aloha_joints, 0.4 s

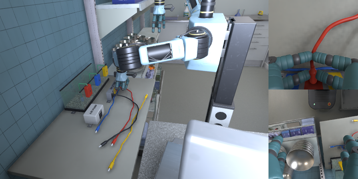R joints 154 45 -116 121 -42 90 156, 314 -142 1246, 0 0 -100, 0 100 0, 112, tips 19 -66 131, 19 66 131, -19 66 131, -19 -66 131. L joints 86 37 -106 98 83 -72 -20, 468 135 922, 3 1 -100, -11 99 0, 0, tips 19 5 107, 19 -8 109, -19 -11 107, -19 11 107. Torso joints 772. Base. Camera 52 945 1465, 33 -79 -51, -93 -36 -5
[1.506, 0.639, -1.851, 1.711, 1.441, -1.257, -0.356, 0.00, 0.019, 0.005, 0.107, 0.019, -0.008, 0.109, -0.019, -0.011, 0.107, -0.019, 0.011, 0.107, 2.694, 0.779, -2.022, 2.114, -0.727, 1.566, 2.718, 1.00, 0.019, -0.066, 0.131, 0.019, 0.066, 0.131, -0.019, 0.066, 0.131, -0.019, -0.066, 0.131, 0.772, 0.000, 0.000, 0.000]

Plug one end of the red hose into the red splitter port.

[1.501, 0.621, -1.842, 1.653, 1.454, -1.256, -0.393, 0.00, 0.019, -0.007, 0.097, 0.019, 0.011, 0.088, -0.019, 0.008, 0.090, -0.019, -0.008, 0.090, 2.687, 0.774, -2.025, 2.105, -0.731, 1.565, 2.712, 1.00, 0.019, -0.066, 0.131, 0.019, 0.066, 0.131, -0.019, 0.066, 0.131, -0.019, -0.066, 0.131, 0.772, 0.000, 0.000, 0.000]
